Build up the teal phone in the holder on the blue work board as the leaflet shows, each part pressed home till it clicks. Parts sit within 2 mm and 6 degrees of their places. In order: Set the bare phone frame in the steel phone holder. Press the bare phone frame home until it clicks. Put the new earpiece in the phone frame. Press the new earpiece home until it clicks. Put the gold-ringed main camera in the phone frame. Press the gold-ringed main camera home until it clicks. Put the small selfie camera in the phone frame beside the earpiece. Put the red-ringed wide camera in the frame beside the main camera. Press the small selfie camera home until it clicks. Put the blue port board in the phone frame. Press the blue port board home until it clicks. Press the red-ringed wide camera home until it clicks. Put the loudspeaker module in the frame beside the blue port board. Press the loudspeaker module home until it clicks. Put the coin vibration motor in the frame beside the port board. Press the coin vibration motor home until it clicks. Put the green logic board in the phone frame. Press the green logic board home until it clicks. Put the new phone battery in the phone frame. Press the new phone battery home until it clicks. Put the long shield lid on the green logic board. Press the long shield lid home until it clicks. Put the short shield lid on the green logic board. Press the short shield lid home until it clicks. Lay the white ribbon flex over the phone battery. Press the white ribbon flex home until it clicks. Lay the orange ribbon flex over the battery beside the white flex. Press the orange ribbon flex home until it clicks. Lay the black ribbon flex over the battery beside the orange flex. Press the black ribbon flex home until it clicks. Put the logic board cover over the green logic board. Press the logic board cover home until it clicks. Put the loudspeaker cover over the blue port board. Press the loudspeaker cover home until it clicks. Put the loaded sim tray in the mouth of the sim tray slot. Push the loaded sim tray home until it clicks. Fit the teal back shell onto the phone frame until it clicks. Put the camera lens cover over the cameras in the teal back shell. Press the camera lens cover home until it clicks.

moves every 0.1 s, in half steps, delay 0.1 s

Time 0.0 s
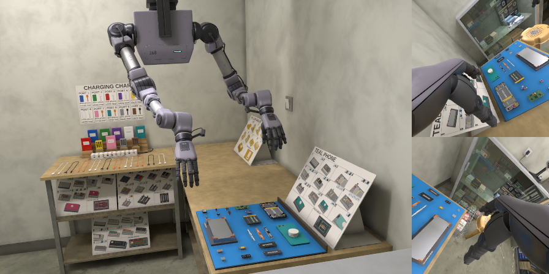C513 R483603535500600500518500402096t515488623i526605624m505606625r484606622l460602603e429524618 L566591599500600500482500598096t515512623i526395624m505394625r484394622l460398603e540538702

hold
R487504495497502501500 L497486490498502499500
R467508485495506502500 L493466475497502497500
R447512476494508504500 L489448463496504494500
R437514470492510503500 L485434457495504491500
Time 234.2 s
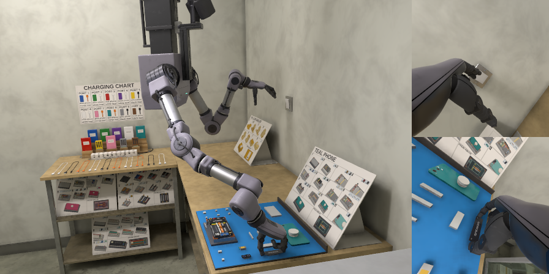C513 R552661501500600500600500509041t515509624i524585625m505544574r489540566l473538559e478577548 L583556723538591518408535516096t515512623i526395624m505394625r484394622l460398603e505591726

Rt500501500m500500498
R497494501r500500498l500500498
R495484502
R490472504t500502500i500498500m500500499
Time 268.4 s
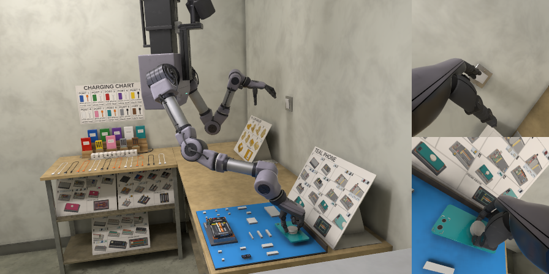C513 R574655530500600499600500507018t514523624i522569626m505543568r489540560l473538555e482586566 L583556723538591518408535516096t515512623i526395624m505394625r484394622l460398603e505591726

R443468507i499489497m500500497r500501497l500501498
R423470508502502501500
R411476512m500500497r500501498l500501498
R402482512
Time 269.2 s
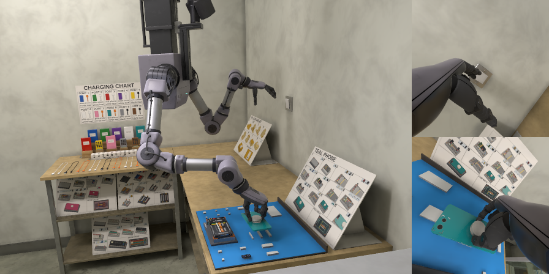C513 R537645535500600499600500505019t514523624i522568625m505544563r488542556l472540551e436585554 L583556723538591518408535516096t515512623i526395624m505394625r484394622l460398603e505591726

R399502511
R400506511
R411508512
R429510510
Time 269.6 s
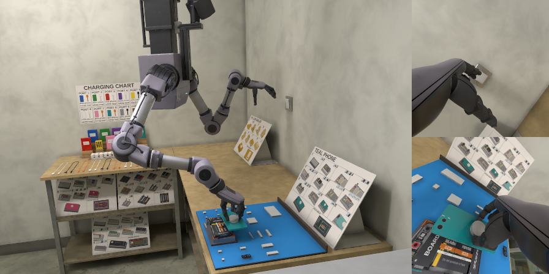C513 R517646537500600500600500505019t514523624i522568625m505544563r488542556l472540551e416572547 L583556723538591518408535516096t515512623i526395624m505394625r484394622l460398603e505591726

R446512506
R464512503
R480512501500502500500
R491508501
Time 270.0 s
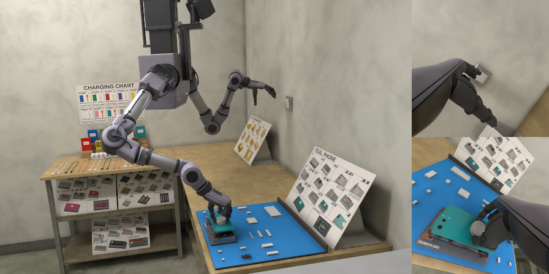C513 R508649538500600500600500504019t514523624i522569625m505544563r488542556l472540551e411567546 L583556723538591518408535516096t515512623i526395624m505394625r484394622l460398603e505591726

R497506501
hold
hold
hold
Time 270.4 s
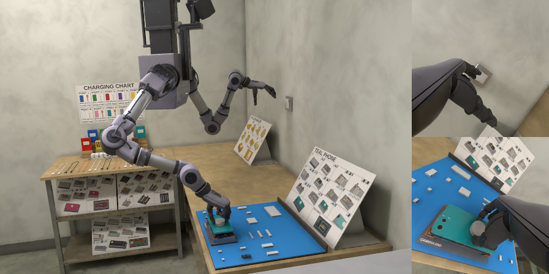C513 R508649539500600500600500504019t514523624i522569625m505544563r488542556l472540551e410567547 L583556723538591518408535516096t515512623i526395624m505394625r484394622l460398603e505591726

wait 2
R501504503
R503508503
R501510503t503511498m500501499r500501499
R499508502
R500508500
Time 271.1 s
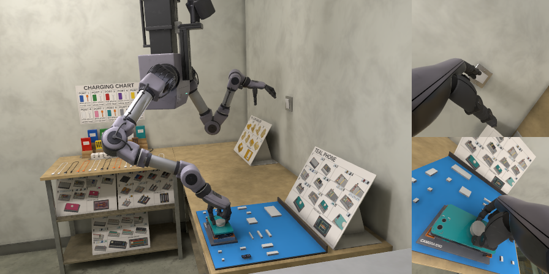C513 R508651539500600500600500504019t515522624i522569625m505545563r488543556l472540551e411569549 L583556723538591518408535516096t515512623i526395624m505394625r484394622l460398603e505591726

R500506500
hold
hold
R500500500500498500500
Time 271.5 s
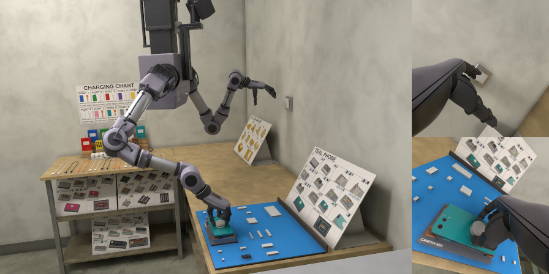C513 R508652539500600500600500504020t515522624i522568625m505545562r488543555l472540551e411570549 L583556723538591518408535516096t515512623i526395624m505394625r484394622l460398603e505591726

R501500498500496500500
hold
hold
hold
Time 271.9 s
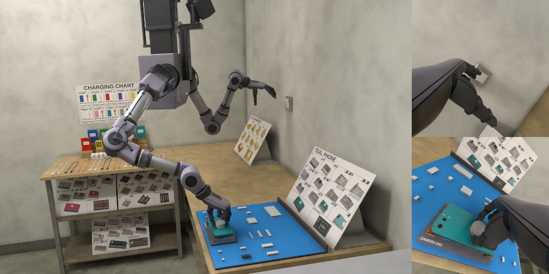C513 R508652539500600500600500506020t515522624i522568625m505545562r488543555l472540551e411570549 L583556723538591518408535516096t515512623i526395624m505394625r484394622l460398603e505591726

R499508502
R497514503
R494520504
R492526503
R492526503t500512498
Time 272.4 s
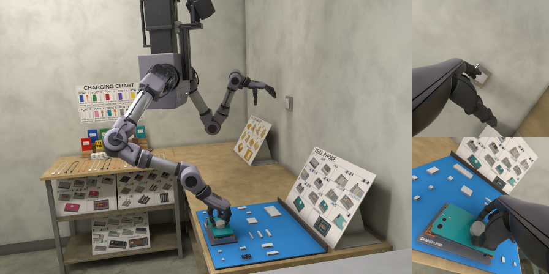C513 R508653539500600500600500506020t515521624i522567625m505545562r488543555l472540551e411571550 L583556723538591518408535516096t515512623i526395624m505394625r484394622l460398603e505591726

hold
hold
R495510502
R497498501t501509499i500493499
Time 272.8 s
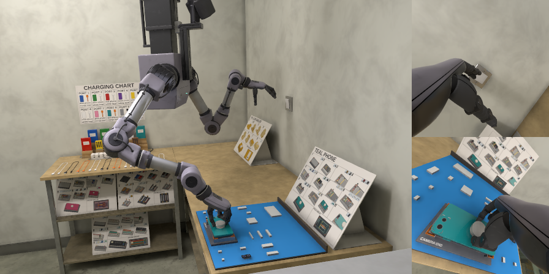C513 R508653539499600500600501506020t515521624i522567625m505545562r488543555l472540551e411571549 L583556723538591518408535516096t515512623i526395624m505394625r484394622l460398603e505591726

R500496500t501503500i500497500
Rt501499500i500499500
Rt500498499i500500499
hold
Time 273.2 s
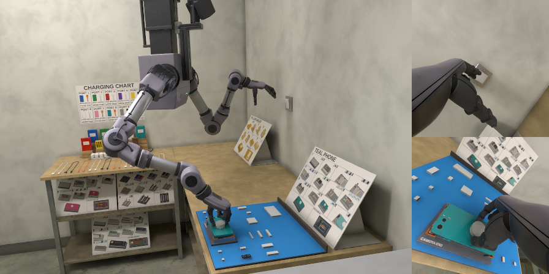C513 R508652539500600500600500506023t515519624i522569625m505545562r488543555l472540551e411570549 L583556723538591518408535516096t515512623i526395624m505394625r484394622l460398603e506591726

Rt500499500i500501500
Rt500497500i500503500
Rt500496500i500504500
Rt500498500i500505500m500499504r500498503l500499503
Rm500499506r500499505l500499504
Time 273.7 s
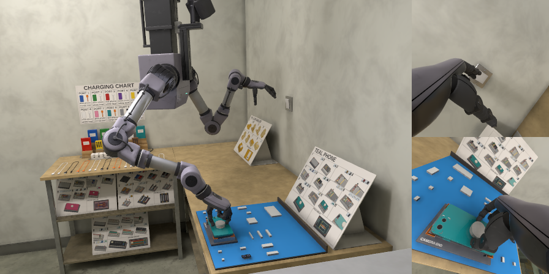C513 R508652539500600500600500506028t515516624i523573625m505545563r488543556l472539551e411570549 L583556723538591518408535516096t515512623i526395624m505394625r484394622l460398603e505591726

Ri500503501m500500506r500499505l500499504
R500492500m500500506r500499506l500499505
R500484500m500499505r500499505l500499504
R498476499m500499504r500499504l500499503
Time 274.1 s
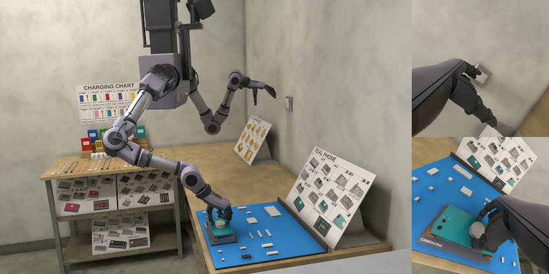C513 R508650539500600500600500506029t515516624i523576626m505544572r489541564l473538558e411568548 L583556723538591518408535516096t515512623i526395624m505394625r484394622l460398603e505591726

R500474500l500500502
R500476500r500499501l500500501
R502482501m500500501
hold
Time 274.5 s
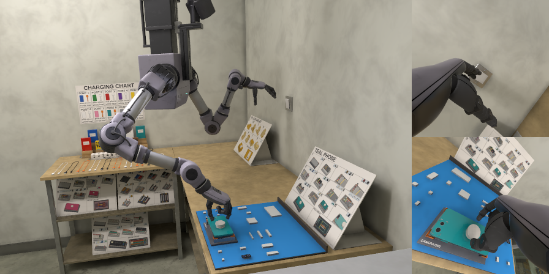C513 R508645539500600500600500506029t515516624i523576626m505543574r489540566l473538559e410563543 L583556723538591518408535516096t515512623i526395624m505394625r484394622l460398603e505591726

R500498500
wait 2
Rt500499501i500502500
Rt500493501i501509501
Rt500484501i502519501
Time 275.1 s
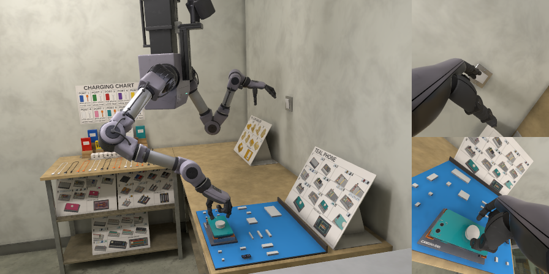C513 R508645539500600500600500506030t515515624i523577626m505543574r489540566l473538559e410563543 L583556723538591518408535516096t515512623i526395624m505394625r484394622l460398603e505591726

Rt500477499i502523499
Rt501479498i502518498
Rt500487498
Rt500495499
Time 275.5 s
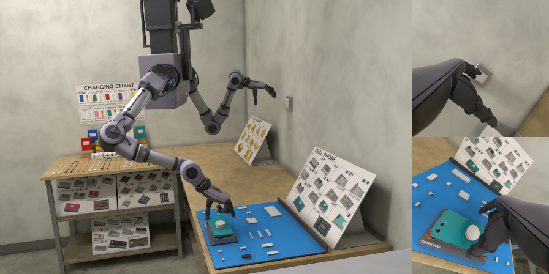C513 R508645539500600500600500506068t515490624i526603625m505543574r489540566l473538559e410563543 L583556723538591518408535516096t515512623i526395624m505394625r484394622l460398603e505591726

hold
hold
R503494493t500503501i500497500
R507490483t500507501i499494500
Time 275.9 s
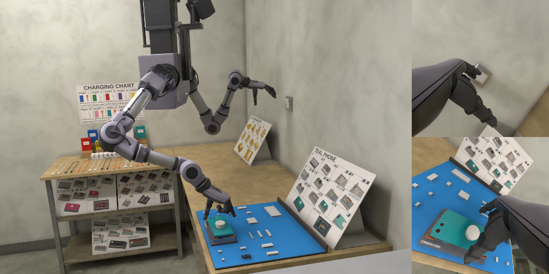C513 R508645539500600500600500506069t515488623i525601626m505543574r489540566l473538559e411562542 L583556723538591518408535516096t515512623i526395624m505394625r484394622l460398603e505591726

R515490469t500510501i499492500
R521494459t500510500i499493499
R525496448500502500500t500510499i499493497
R530498437t500510494i499491493
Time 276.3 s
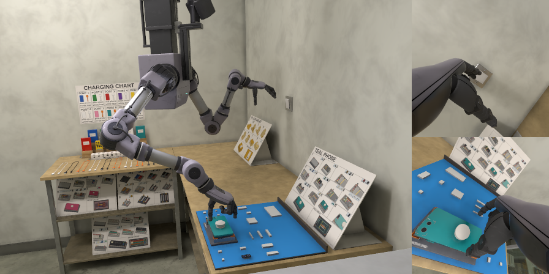C513 R512643530500600500600500505050t515501624i524590625m505543574r489540566l473538559e415559537 L583556723538591518408535516096t515512623i526395624m505394625r484394622l460398603e505591726

R537502424t500510489i499490489
R543508414500502500500t500510486i499491487
R545514410498504499500t500510490i499491491
R543520414t500510495i499491496
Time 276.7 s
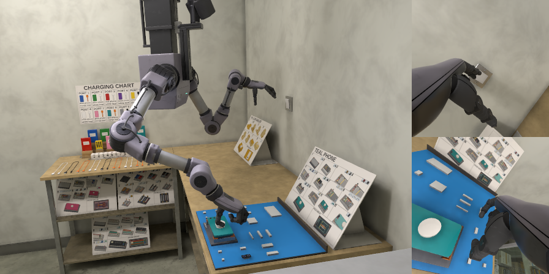C513 R521645513500600500600500504030t515515610i524576611m505543574r489540566l473538559e426563534 L583556723538591518408535516096t515512623i526395624m505394625r484394622l460398603e505591726

R539530421t500501500i500499500m500500499
R535536430500502500500t500502499i500499499m500501500
R525540450i500498499m500501500
R516540470t500505498i499495498m500500499l500500499
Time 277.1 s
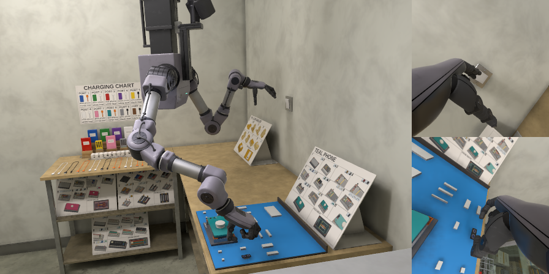C513 R528652498500600501600500502024t515520609i523572609m505544574r489540566l473538559e442572538 L583556723538591518408535516096t515512623i526395624m505394625r484394622l460398603e505591726

R506532485t500506498i499493498m500500497r500500497l500500497
R502522494t500501500i500501500m500499500r500500501l500500501
R500510496t500501500i500500501r500500501l500500501
R501506498t500498501i500503501m500500502l500500502
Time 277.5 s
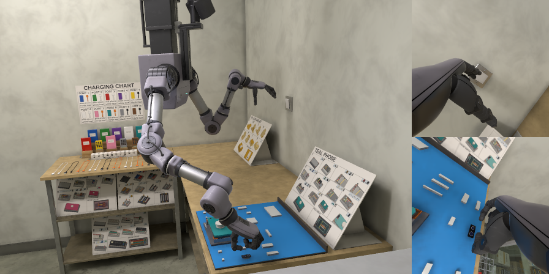C513 R529657496500600500600500502018t515523608i523569609m505543573r489540566l473538559e448575540 L583556723538591518408535516096t515512623i526395624m505394625r484394622l460398603e505591726

R500502500i500501501
hold
hold
hold
